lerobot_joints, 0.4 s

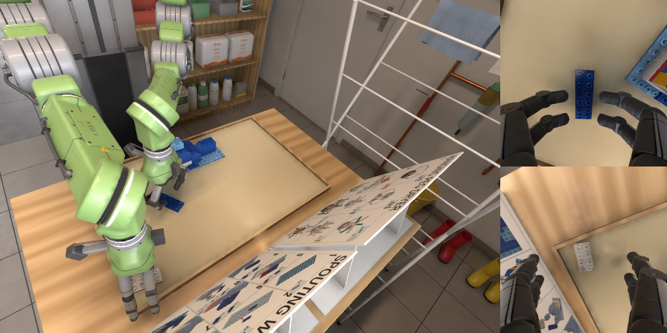R joints -1 42 38 11 144 111 -15, 672 -186 904, 0 0 -100, -94 33 0, 126, tips 19 -75 147, 18 74 147, -18 74 147, -18 -74 147. L joints -32 7 55 41 134 129 105, 503 -62 879, 0 -1 -100, -50 87 -1, 40, tips 18 28 131, 18 -28 130, -18 -28 130, -18 28 130. Torso joints 723. Base. Camera 920 -207 1448, -48 51 -71, 61 78 15
{"right_j1.pos": -1.2, "right_j2.pos": 41.5, "right_j3.pos": 38.1, "right_j4.pos": 11.4, "right_j5.pos": 144.1, "right_j6.pos": 110.7, "right_j7.pos": -15.3, "right_grip.pos": 100, "right_thumb_x.pos": 18.5, "right_thumb_y.pos": -74.6, "right_thumb_z.pos": 146.8, "right_index_x.pos": 18.4, "right_index_y.pos": 73.6, "right_index_z.pos": 146.6, "right_middle_x.pos": -18.4, "right_middle_y.pos": 73.6, "right_middle_z.pos": 146.8, "right_ring_x.pos": -18.4, "right_ring_y.pos": -73.5, "right_ring_z.pos": 146.5, "left_j1.pos": -31.5, "left_j2.pos": 7.0, "left_j3.pos": 55.1, "left_j4.pos": 41.4, "left_j5.pos": 133.6, "left_j6.pos": 129.3, "left_j7.pos": 104.7, "left_grip.pos": 32, "left_thumb_x.pos": 18.2, "left_thumb_y.pos": 27.9, "left_thumb_z.pos": 130.6, "left_index_x.pos": 18.4, "left_index_y.pos": -28.1, "left_index_z.pos": 130.2, "left_middle_x.pos": -18.4, "left_middle_y.pos": -28.0, "left_middle_z.pos": 130.1, "left_ring_x.pos": -18.4, "left_ring_y.pos": 28.1, "left_ring_z.pos": 130.2, "t1.pos": 723.0, "forward.pos": 0.0, "left.pos": 0.0, "turn_left.pos": 0.0}

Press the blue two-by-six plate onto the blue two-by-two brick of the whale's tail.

{"right_j1.pos": -1.2, "right_j2.pos": 41.6, "right_j3.pos": 37.6, "right_j4.pos": 12.1, "right_j5.pos": 143.9, "right_j6.pos": 111.2, "right_j7.pos": -15.5, "right_grip.pos": 85, "right_thumb_x.pos": 18.5, "right_thumb_y.pos": -60.8, "right_thumb_z.pos": 146.6, "right_index_x.pos": 18.4, "right_index_y.pos": 61.1, "right_index_z.pos": 146.6, "right_middle_x.pos": -18.4, "right_middle_y.pos": 62.2, "right_middle_z.pos": 146.8, "right_ring_x.pos": -18.4, "right_ring_y.pos": -61.0, "right_ring_z.pos": 146.5, "left_j1.pos": -31.4, "left_j2.pos": 7.1, "left_j3.pos": 52.7, "left_j4.pos": 41.5, "left_j5.pos": 135.8, "left_j6.pos": 125.8, "left_j7.pos": 106.8, "left_grip.pos": 31, "left_thumb_x.pos": 18.2, "left_thumb_y.pos": 28.4, "left_thumb_z.pos": 131.0, "left_index_x.pos": 18.4, "left_index_y.pos": -28.3, "left_index_z.pos": 130.3, "left_middle_x.pos": -18.4, "left_middle_y.pos": -28.3, "left_middle_z.pos": 130.2, "left_ring_x.pos": -18.4, "left_ring_y.pos": 28.4, "left_ring_z.pos": 130.3, "t1.pos": 722.8, "forward.pos": 0.0, "left.pos": 0.0, "turn_left.pos": 0.0}
